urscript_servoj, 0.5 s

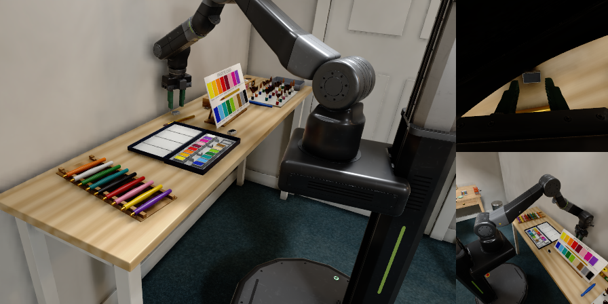R joints 23 70 51 0 56 8, 666 -324 43, 4 -2 -100, -51 -86 0, 41. Torso joints 480. Base. Camera 98 857 497, 24 -86 -45, -95 -31 7
servoj([0.3941, 1.2206, 0.8857, -0.0050, 0.9846, 0.1470])
rq_move(161)
set_torso([0.480])
set_base([0.000, 0.000, 0.0000])

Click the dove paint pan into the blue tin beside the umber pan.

servoj([0.3912, 1.2420, 0.8883, -0.0143, 0.9592, 0.1587])
